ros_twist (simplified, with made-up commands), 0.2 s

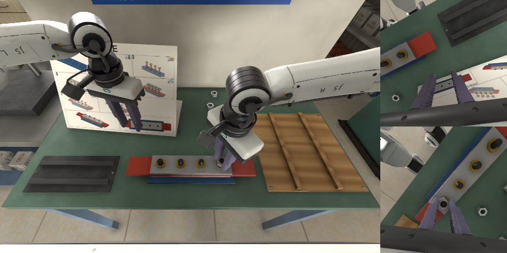R 354 -92 873, 0 0 -100, 85 52 0, 26. L 455 179 914, 0 0 -100, 30 95 0, 40. Base. Head 0 53. Camera 144 0 1310, 61 0 -80, 0 -100 0

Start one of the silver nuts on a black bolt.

right_twist: {linear: {x: 0.000, y: 0.000, z: 0.000}, angular: {x: 0.00, y: 0.00, z: -0.02}}
right_gripper: {position: 0.038}
left_twist: {linear: {x: 0.000, y: 0.000, z: 0.000}, angular: {x: 0.00, y: 0.00, z: 0.00}}
left_gripper: {position: 0.040}
cmd_vel: {linear: {x: 0.000, y: 0.000}, angular: {z: 0.00}}
head: {pan: 0.00, tilt: 0.00}
